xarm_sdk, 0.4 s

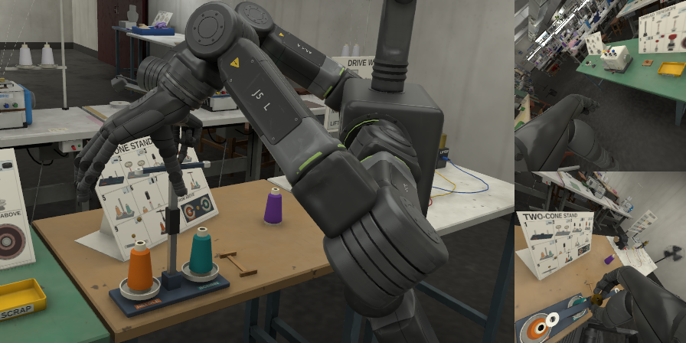R 421 -46 337, 1 0 -100, -13 -99 0, 16, tips 15 32 124, 24 63 125, 7 62 125, -10 42 57, -21 40 52. L 332 433 452, 0 -1 -100, -96 -29 0, 96, tips 15 12 123, 21 -106 124, 4 -106 125, -13 -107 122, -28 -104 102. Base. Camera 93 1070 711, 12 -94 -32, -99 -15 7
right.set_servo_cartesian([420.6, -46.0, 336.9, 179.9, -0.3, -7.7])
right.set_gripper_position(138)
right.move_thumb(15.0, 31.6, 123.9)
right.move_index(24.1, 62.8, 124.8)
right.move_middle(6.7, 61.6, 125.2)
right.move_ring(-10.2, 41.8, 56.8)
right.move_little(-21.5, 40.4, 51.5)
left.set_servo_cartesian([331.9, 433.3, 452.2, 179.7, -0.3, -72.8])
left.set_gripper_position(850)
left.move_thumb(15.0, 12.0, 123.1)
left.move_index(21.1, -105.7, 124.2)
left.move_middle(4.0, -106.2, 125.3)
left.move_ring(-12.6, -106.9, 121.5)
left.move_little(-28.1, -104.4, 102.2)
base.move(0.0, 0.0, 0.0)

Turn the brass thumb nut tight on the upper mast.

right.set_servo_cartesian([422.1, -46.8, 335.9, 179.8, -0.3, -59.3])
right.set_gripper_position(5)
right.move_thumb(17.1, 47.5, 118.6)
right.move_index(22.7, 55.6, 123.2)
right.move_middle(6.2, 53.2, 122.0)
right.move_ring(-10.6, 42.1, 56.5)
right.move_little(-21.1, 40.6, 51.3)
left.set_servo_cartesian([332.4, 432.9, 452.0, 179.7, -0.3, -72.9])
base.move(-0.1, 0.0, 0.0)
